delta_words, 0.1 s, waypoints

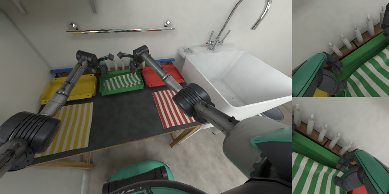R -73 442 574, -10 99 -2, -24 -1 97, 21, tips 15 29 124, 24 65 125, 6 65 125, -10 40 66, -21 39 59. L -249 443 525, 9 100 3, 23 1 -97, 22, tips 15 -29 124, 24 -65 125, 6 -65 125, -10 -40 66, -21 -39 59. Base. Head -14 42. Camera 500, 3 79 62, 100 -4 0

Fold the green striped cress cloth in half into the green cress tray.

R right 10 up 20 near 30 tipaway 0 open 14t500493500i500506500m500507500r500500500l500500500 L right 10 up 20 near 30 tipright 1 open 14t500507500i500493500m500494500r500499499l500499499 B500500500 E500496
